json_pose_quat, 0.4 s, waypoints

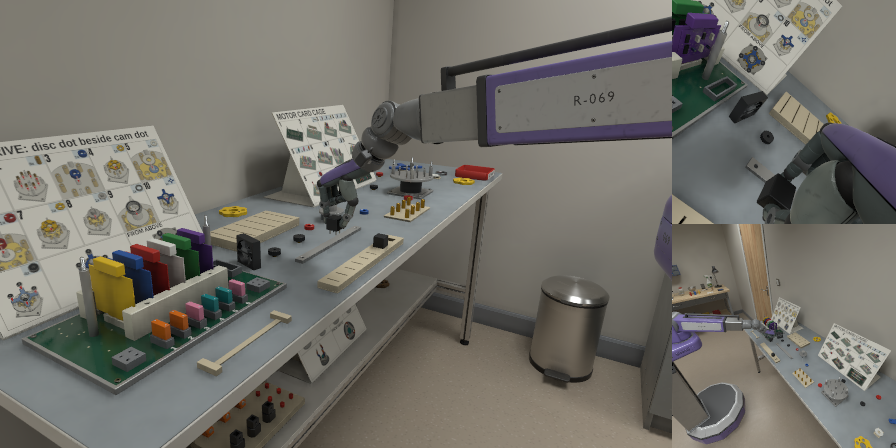R 626 -340 101, 0 0 -100, 98 -21 0, 4, tips 15 29 122, 15 65 123, 7 32 70, -8 28 64, -17 31 57. Base. Camera 336 520 394, 30 -90 -32, -95 -32 2
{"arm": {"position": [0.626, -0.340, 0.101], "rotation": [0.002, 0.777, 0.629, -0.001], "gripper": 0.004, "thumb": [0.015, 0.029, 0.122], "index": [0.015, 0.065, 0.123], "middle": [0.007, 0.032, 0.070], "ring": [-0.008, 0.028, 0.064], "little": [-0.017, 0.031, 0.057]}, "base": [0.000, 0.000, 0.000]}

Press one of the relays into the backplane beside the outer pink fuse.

{"arm": {"position": [0.702, -0.198, 0.088], "rotation": [0.001, 0.777, 0.630, 0.002], "gripper": 0.000, "thumb": [0.017, 0.047, 0.115], "index": [0.017, 0.048, 0.119], "ring": [-0.008, 0.028, 0.063], "little": [-0.017, 0.031, 0.058]}}
